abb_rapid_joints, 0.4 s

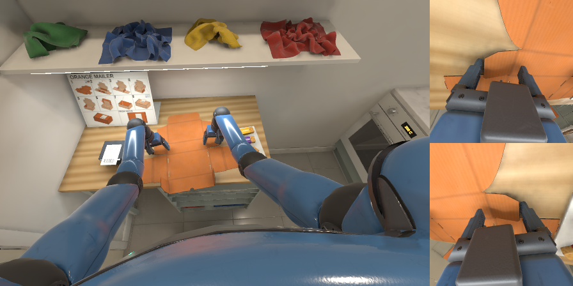R joints -6 33 49 12 -81 6, 613 -109 22, 0 21 -98, -3 -98 -21, 81. L joints 1 35 46 12 -81 -5, 621 181 22, -1 -20 -98, -3 -98 20, 81. Torso joints 823. Base. Camera 97 -14 854, 51 -11 -85, -21 -98 0
T_ROB_R: MoveAbsJ [-6.4,32.6,49.4,12.2,-80.8,6.3], vmax, fine, tool0;
T_ROB_R: g_MoveTo 80.9;
T_ROB_L: MoveAbsJ [1.1,34.6,45.9,11.7,-81.5,-4.6], vmax, fine, tool0;
T_ROB_L: g_MoveTo 80.8;
Set_torso [822.9];
Set_base [0.0,0.0,0.0];

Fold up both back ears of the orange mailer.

T_ROB_R: MoveAbsJ [-7.7,32.0,54.4,12.0,-84.7,8.5], vmax, fine, tool0;
T_ROB_R: g_MoveTo 80.5;
T_ROB_L: MoveAbsJ [-0.1,33.3,51.9,12.1,-86.0,-2.6], vmax, fine, tool0;
T_ROB_L: g_MoveTo 80.5;
Set_base [-0.2,-0.1,0.0];
